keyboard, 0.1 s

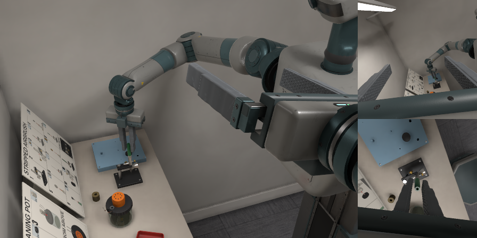R -187 918 1091, 1 100 0, 97 -1 -25, 22. L 82 236 413, -39 16 91, 91 24 34, 128. Base. Camera 1078, 0 59 81, 100 0 0

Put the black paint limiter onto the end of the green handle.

R> r14 w3 q3
